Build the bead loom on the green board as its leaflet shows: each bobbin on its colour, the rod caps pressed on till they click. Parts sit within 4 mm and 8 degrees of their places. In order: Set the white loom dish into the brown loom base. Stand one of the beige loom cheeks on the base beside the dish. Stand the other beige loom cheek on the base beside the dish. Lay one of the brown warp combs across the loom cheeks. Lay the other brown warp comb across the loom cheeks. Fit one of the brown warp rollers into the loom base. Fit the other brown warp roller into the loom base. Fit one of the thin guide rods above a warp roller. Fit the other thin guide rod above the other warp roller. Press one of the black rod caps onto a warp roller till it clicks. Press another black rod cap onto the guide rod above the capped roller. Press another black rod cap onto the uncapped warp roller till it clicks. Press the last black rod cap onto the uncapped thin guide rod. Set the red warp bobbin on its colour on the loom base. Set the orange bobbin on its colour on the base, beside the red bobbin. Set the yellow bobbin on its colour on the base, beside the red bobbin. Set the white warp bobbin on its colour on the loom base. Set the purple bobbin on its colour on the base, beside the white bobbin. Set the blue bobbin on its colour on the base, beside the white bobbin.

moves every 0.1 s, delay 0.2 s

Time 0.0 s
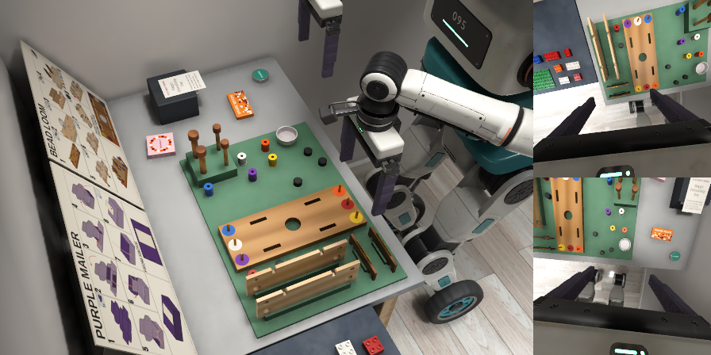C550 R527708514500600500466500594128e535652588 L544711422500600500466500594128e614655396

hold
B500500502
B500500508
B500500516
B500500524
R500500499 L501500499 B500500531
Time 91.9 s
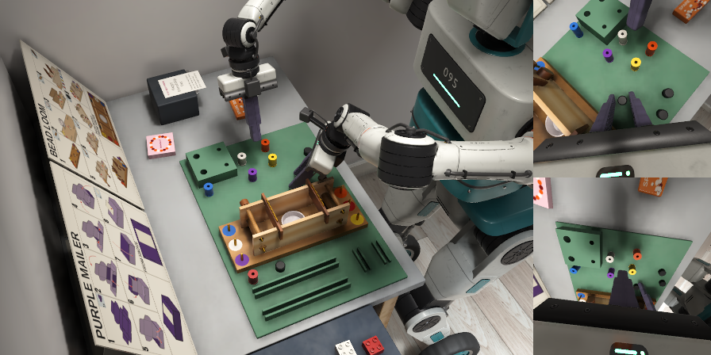C550 R493754492512595470592500538000e527674571 L517773473460591513530500595033e555670403

hold
hold
hold
L499501499500500500476
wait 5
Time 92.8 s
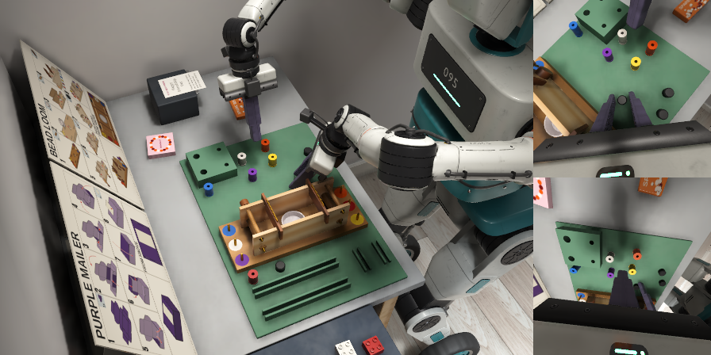C550 R493754492512595470592500538000e527674571 L517773473459591513530500595023e555671403

L499497500
L499488500
L501478499502497498500
R500500500 L503474497505493494500
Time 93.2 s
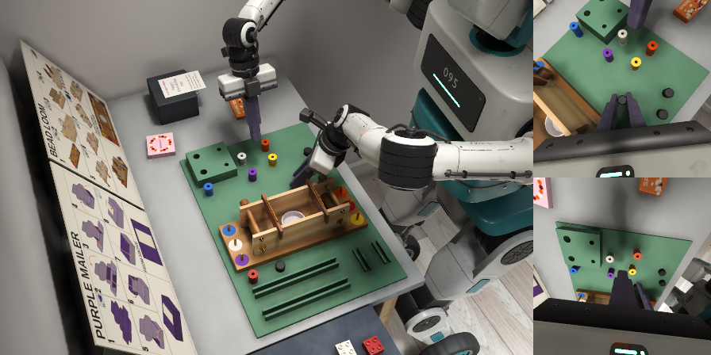C550 R493754492512595470592500538000e527674571 L516772473460591513530500595021e555670403

L505472495508488490500
L507470494511484487500e509488477
L507468494512483486500
L507468494512483485500
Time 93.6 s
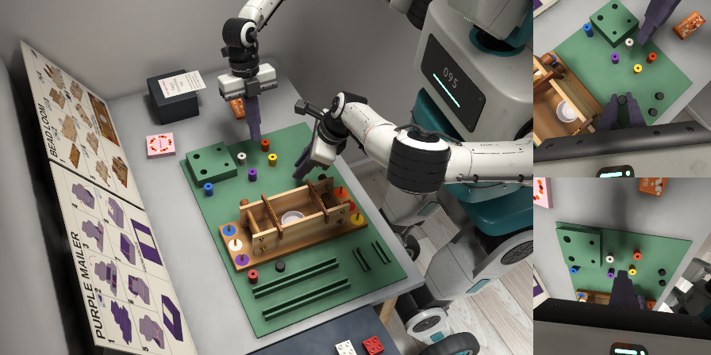C550 R493754492512595470592500538000e527674571 L518760472467593516516489598021e557665397

L507468494512482485500
L507469493512482485500
L508473491512482485500
L510478487512482485500
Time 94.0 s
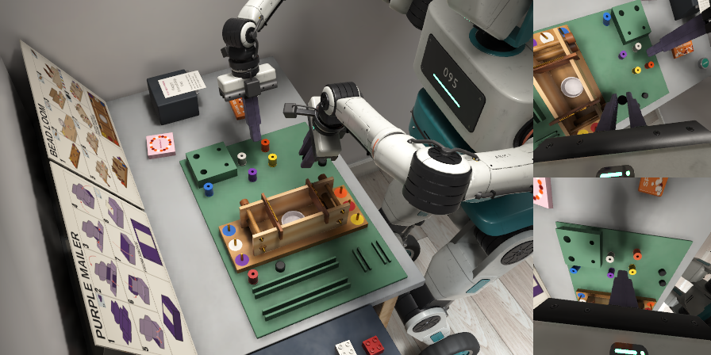C550 R493754492512595470592500538000e527674571 L521746469482595527485470594021e562662386

R501495499 L513485482512482486500
R503487498 L515492477512482486500
R513490491 L517496475513483485500
R529504479501500499500 L517498473513483485500e528515464
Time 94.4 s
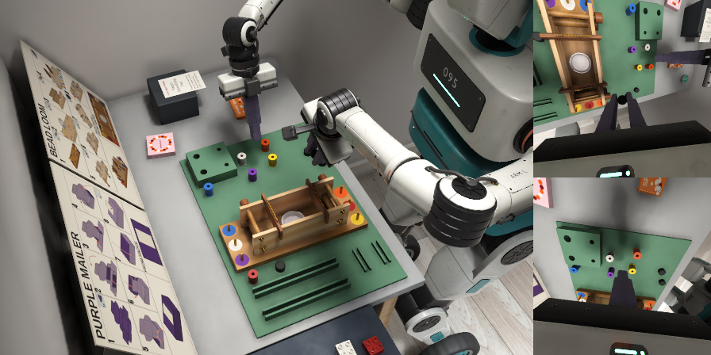C550 R493753492512595470592500538000e527673571 L526737462493591541453461579021e568664373

R541515471501499498500 L516499473512482485500
R547519468501499497500e490498483 L516499473512482485500
R549521468501500497500e488498478 L516499473512483485500
R547520468501500498500e487500475 L516498472512483485500
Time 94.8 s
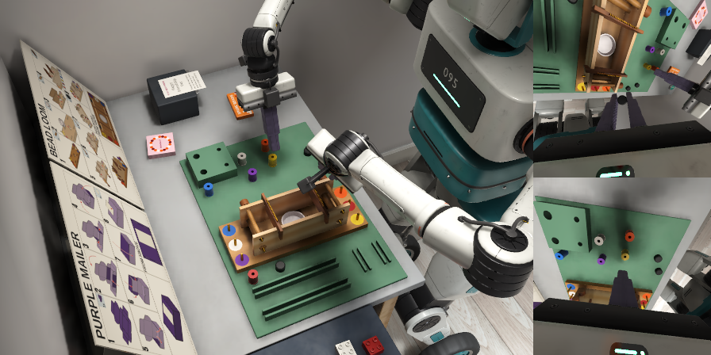C550 R507755482514595471592498539000e526672569 L533736451499582557425461554021e580671357

R540517472500499498500e488502475 L515501474512482485500
R528513477500499498500 L512506477512482486500
R516509486 L509512482512483486500
R507504494 L507519487512483485500
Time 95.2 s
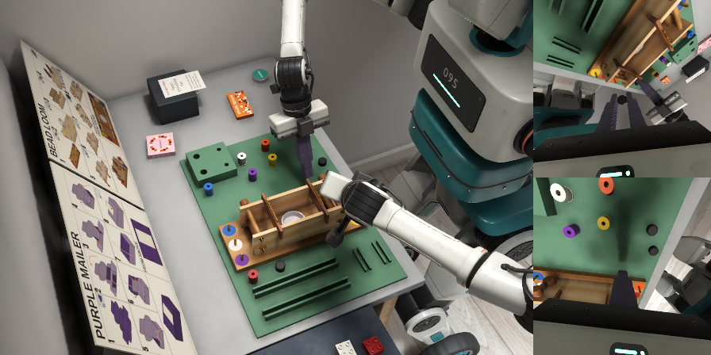C550 R525763469517595473592494539000e521672559 L540736439498570571407473524021e597678345

L504525490512482485500
L503528492512482486500
L502530492512482486500
L502531492512482486500
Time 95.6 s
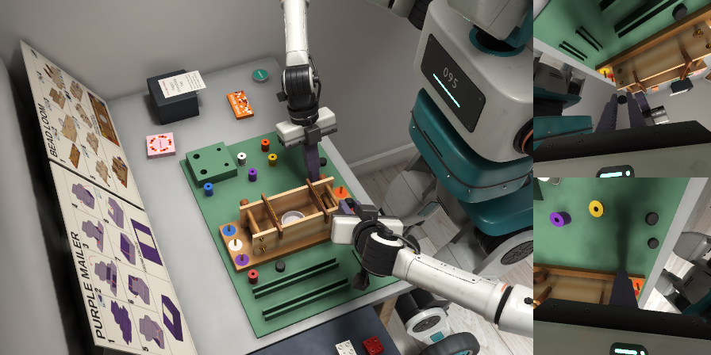C550 R528765467518595473592494539000e519672554 L543745433492557582400493495021e609687340

L501530494511483486500
L500529495510483487500e510516501
L498525501508487490500e503513502
L495519511504493495500
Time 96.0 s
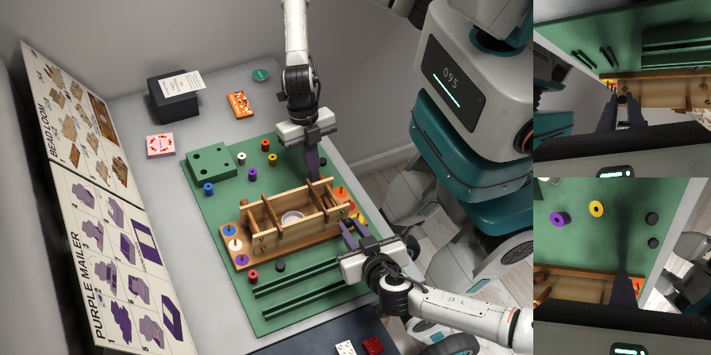C550 R528765467518595473592494539000e519673554 L543758430480544587406517470021e617696339

L495512514
L497505507
hold
hold
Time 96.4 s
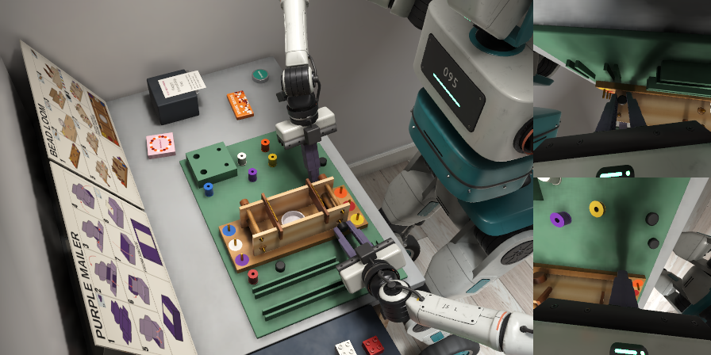C550 R528765467518595473592494539000e519672554 L542765434475541588411526462021e615701340

hold
R501499498500501499500 L501499499501501500500
R503498496499502499500 L502498499501502500500
R503499496 L501499501
R502499497 L499499504
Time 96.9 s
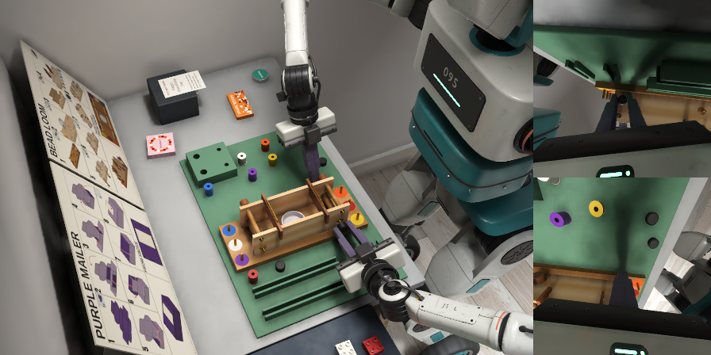C550 R528765466519594473592493539000e519672554 L542765434475541588411526463021e615701341

R501500497 L498500505
R501500497 L498500505
R501500496 L497500506
R502500495 L497500506
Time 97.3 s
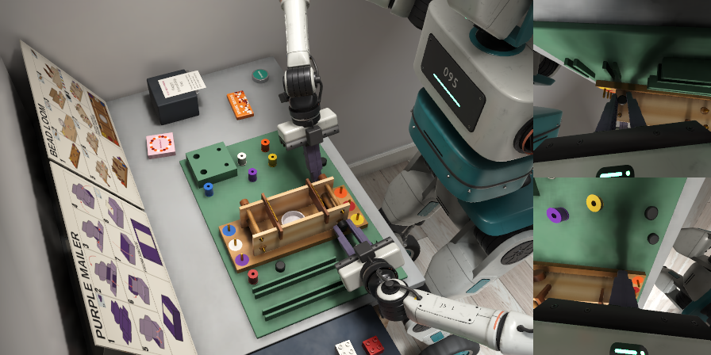C550 R529764465518594472592493538000e519672553 L542765435476541588410526464021e614702341

R503500493 L498499506
R504499491 L497499508
R504498490
L497499508501500500500
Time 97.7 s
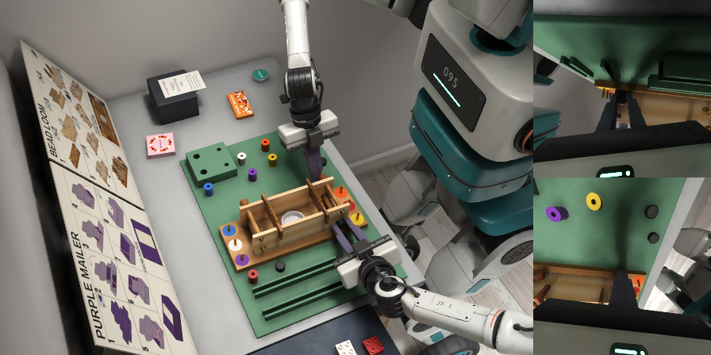C550 R529765464518595473592493537000e518672552 L541765436476541588410526464021e613702341

R502498493497500499500 L498499506
R501498496 L499499504
R501499499 L500500502
R500499502 L501500500
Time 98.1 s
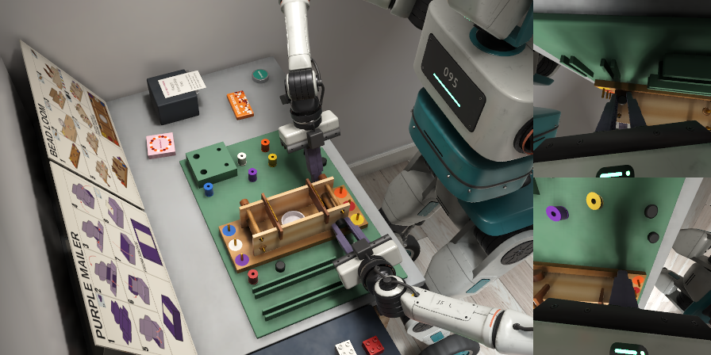C550 R529765464518595475592493537000e518672551 L541765436476541588410526464021e613702341

hold
hold
hold
L500500500500500500512
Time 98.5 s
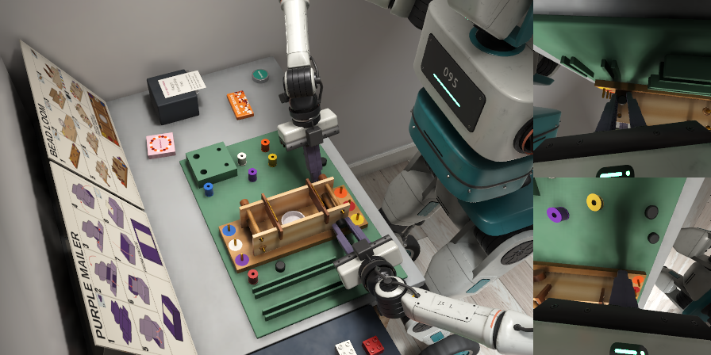C550 R529764465518594472592493538000e519672553 L541765436476541588410526464021e613702341

hold
hold
hold
R499500501 L500499498
R493497507 L503495492
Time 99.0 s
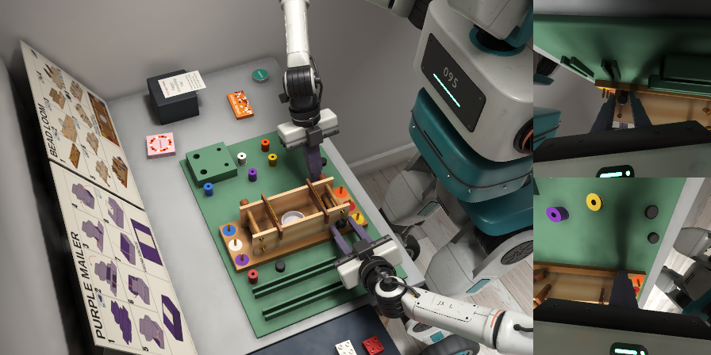C550 R529764465519594472592493538000e519673553 L541765436476541588410526464033e613702341

R484494513500500501500 L507489487500501501500
R468489515499500502500 L511485490498507506500
R454486515499500503500 L514483496497512512500
R449485515499500504500 L517482501496516516500
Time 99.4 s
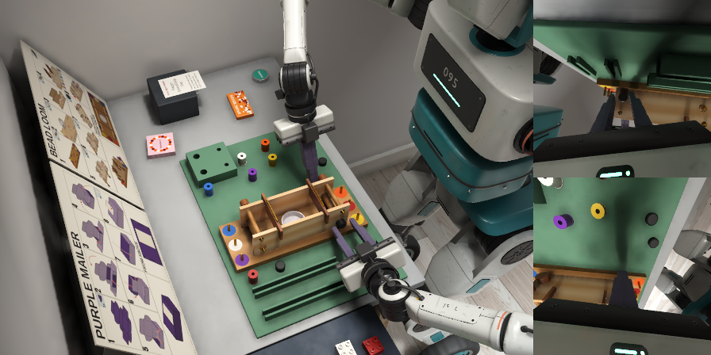C550 R526763468518594472592493537000e520673556 L543763433476541588410525464033e616700340

R453485513499499504500e503496505 L519481503495519518500
R465489510 L519481503495520518500
R478494505500500502500 L518482504496519518500e498490499
R490498502 L515484507496519518500e493491500
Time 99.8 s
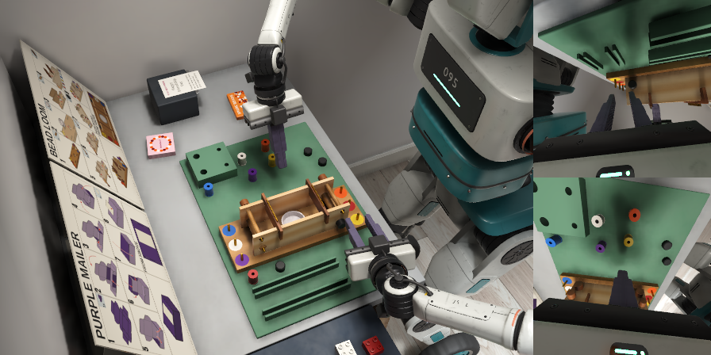C550 R506756474514594470592499538000e522672562 L550755433487542590401502485033e619697339

L511488511495520518500
R500500500 L506494517495520518500
L502498521496519519500
L500500524496519519500
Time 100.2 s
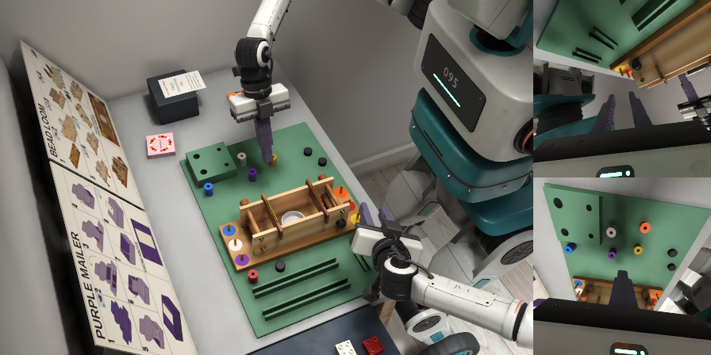C550 R500755475512595470592500538000e522672561 L557748436502547588404475515033e617693339

L498501525495519518500
L497502525495519518500
L497502524495519519500
L497502524495518519500
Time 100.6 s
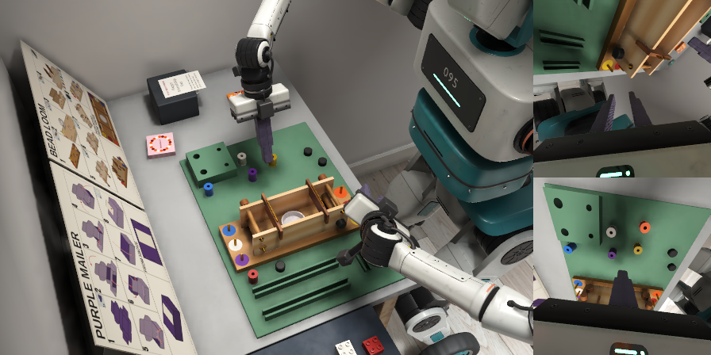C550 R500755475512595470592500538000e522672561 L557748446512555582424452544033e604694342

L497502524496518519500e469494517
L496501524496519518500
L496502524495519518500
L496502524495518519500
